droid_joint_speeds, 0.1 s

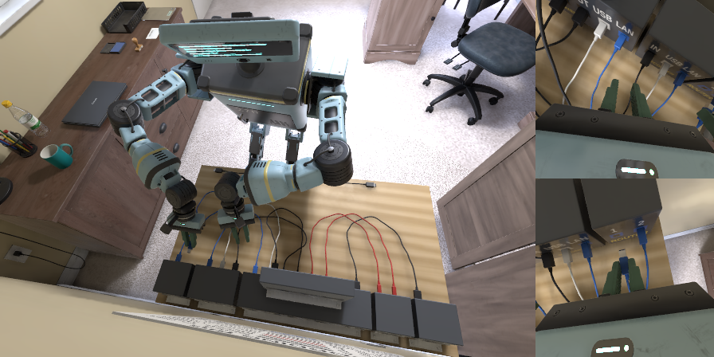R joints 130 21 -114 87 -107 57 -112, 652 -89 87, 49 5 -87, 12 -99 1, 14. L joints 129 17 -107 94 -111 83 -73, 592 86 104, 46 22 -86, 44 -90 0, 23. Torso joints 380. Base. Camera 785 308 932, -46 -22 -86, -29 95 -8

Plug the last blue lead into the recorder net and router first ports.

[-0.16, -0.15, 0.00, -0.29, -0.01, -0.14, -0.12, 1.00, 0.05, 0.25, -0.02, 0.36, 0.01, 0.16, 0.33, 0.79, 0.000, 0.000, 0.000, 0.00]
